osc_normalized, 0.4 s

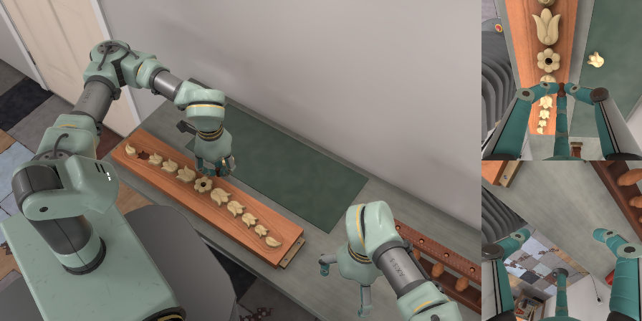R 434 -201 128, 0 0 -100, 52 -85 0, 109, tips 0 -62 146, 54 31 147, -54 31 147. L 376 228 95, 0 0 -100, 62 78 0, 10, tips 0 13 146, 12 -7 146, -11 -7 146. Base. Camera 67 -439 1134, 29 51 -81, 82 -57 -7

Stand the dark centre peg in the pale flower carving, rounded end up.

[0.000, 0.000, 0.000, 0.000, 0.000, 0.000, -0.54, 0.000, 0.000, 0.000, 0.000, 0.000, 0.000, 0.000, 0.000, 0.000, -0.137, 0.087, -0.047, 0.000, 0.000, 0.000, 1.00, 0.000, 0.000, 0.000, 0.000, 0.000, 0.000, 0.000, 0.000, 0.000, 0.000, 0.000, 0.000]
